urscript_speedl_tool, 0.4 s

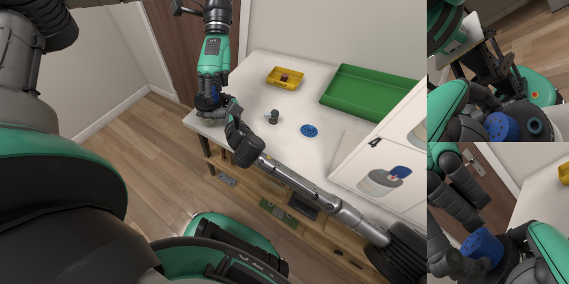R -44 324 352, -79 25 57, 58 -1 81, 84, tips 15 -3 124, 21 100 126, 4 92 126, -13 92 121, -28 94 107. L -34 273 342, 0 100 0, 23 0 97, 33, tips 15 -23 124, 23 -70 125, 7 -72 125, -11 -44 56, -22 -42 51. Base. Head 26 46. Camera 393, -8 84 53, 100 10 0

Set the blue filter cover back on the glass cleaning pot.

speedl(in_tool([0.000, 0.000, 0.000, 0.00, 0.00, 0.00]), a=5) # right
rq_move(71) # right
set_thumb([0.000, 0.000, 0.000]) # right
set_index([0.000, 0.000, 0.000]) # right
set_middle([0.000, 0.000, 0.000]) # right
set_ring([0.000, 0.000, 0.000]) # right
set_little([0.000, 0.000, 0.000]) # right
speedl(in_tool([0.000, 0.001, 0.000, 0.00, 0.01, -0.02]), a=5) # left
rq_move(164) # left
set_thumb([-0.009, 0.116, 0.050]) # left
set_index([0.007, -0.064, 0.022]) # left
set_middle([0.002, -0.056, 0.022]) # left
set_ring([0.000, 0.000, 0.000]) # left
set_little([0.000, 0.000, 0.000]) # left
set_base([0.000, 0.000, 0.000])
set_head([0.00, 0.00])
